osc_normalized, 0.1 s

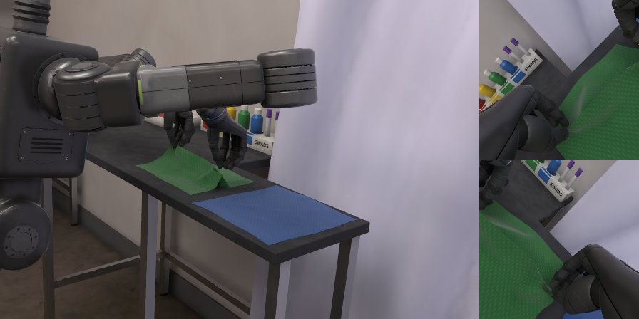R 451 -101 59, 0 0 -100, 98 20 0, 0, tips 14 45 122, 21 52 125, 4 54 124, -12 49 122, -28 51 109. L 457 87 60, 0 0 -100, -98 21 0, 3, tips 15 -42 124, 22 -55 126, 4 -65 124, -13 -55 121, -28 -56 110. Base. Camera -374 -1076 445, 64 71 -28, 75 -65 7

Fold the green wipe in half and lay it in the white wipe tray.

[-0.003, 0.000, 0.004, 0.000, 0.000, 0.000, 1.00, 0.000, 0.009, -0.003, 0.000, 0.000, 0.000, 0.000, -0.013, -0.002, 0.000, 0.015, 0.000, 0.000, 0.015, 0.000, -0.002, 0.000, 0.004, 0.000, 0.000, 0.000, 0.99, 0.000, 0.000, 0.000, 0.000, 0.000, 0.000, 0.000, 0.000, 0.000, 0.000, 0.000, 0.000, 0.000, 0.000, 0.000, 0.000, 0.000, 0.000]
